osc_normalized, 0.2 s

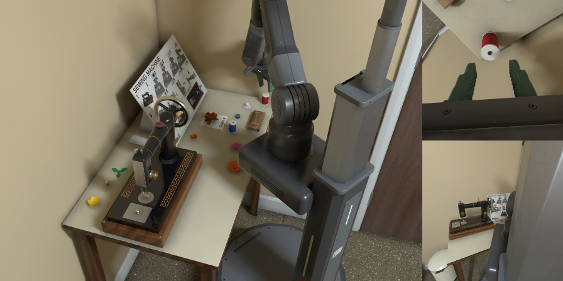R 457 -296 88, 1 -24 -97, 100 5 0, 44. Base. Camera -649 907 1231, 58 -47 -67, -63 -77 0

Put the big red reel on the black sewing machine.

[-0.003, 0.002, -0.018, 0.000, 0.000, 0.000, 0.20, 0.000, 0.000, 0.000]
